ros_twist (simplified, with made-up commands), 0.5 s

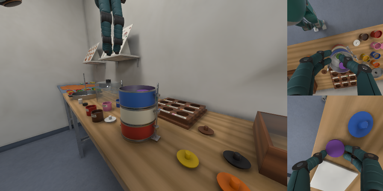R 312 -525 17, -1 0 -100, 91 41 -1, 43, tips 0 -30 145, 12 31 147, -12 29 146. L 291 305 287, -1 1 -100, 26 96 1, 17, tips 0 18 146, 12 -16 147, -12 -17 147. Base. Head 46 14. Camera 173 67 230, 68 70 -25, 72 -70 0

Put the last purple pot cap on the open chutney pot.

right_twist: {linear: {x: 0.000, y: 0.003, z: 0.020}, angular: {x: 0.00, y: 0.00, z: 0.00}}
right_gripper: {position: 0.027}
right_thumb: {thumb_x: 0.000, thumb_y: 0.000, thumb_z: 0.000}
right_index: {index_x: 0.000, index_y: 0.000, index_z: 0.000}
right_middle: {middle_x: 0.000, middle_y: 0.000, middle_z: 0.000}
left_twist: {linear: {x: 0.000, y: 0.000, z: 0.000}, angular: {x: 0.00, y: 0.00, z: 0.00}}
left_gripper: {position: 0.017}
left_thumb: {thumb_x: 0.000, thumb_y: 0.000, thumb_z: 0.000}
left_index: {index_x: 0.000, index_y: 0.000, index_z: 0.000}
left_middle: {middle_x: 0.000, middle_y: 0.000, middle_z: 0.000}
cmd_vel: {linear: {x: 0.000, y: 0.000}, angular: {z: 0.000}}
head: {pan: 0.00, tilt: 0.00}
